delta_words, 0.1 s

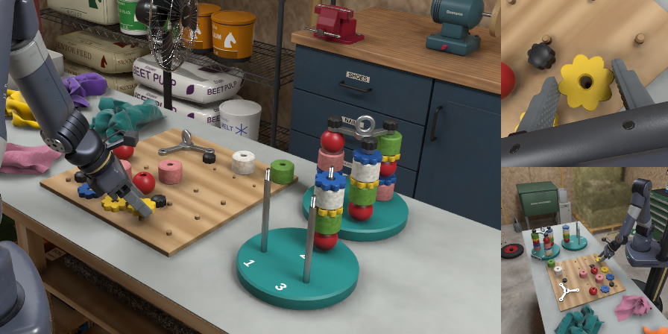R -197 666 1129, 56 80 22, 38 -1 -92, 57. Base. Camera 719, 2 45 89, 100 -4 0

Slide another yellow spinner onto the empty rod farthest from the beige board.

R right 12 up 47 near 8 ccw 1 close 10 B500500500
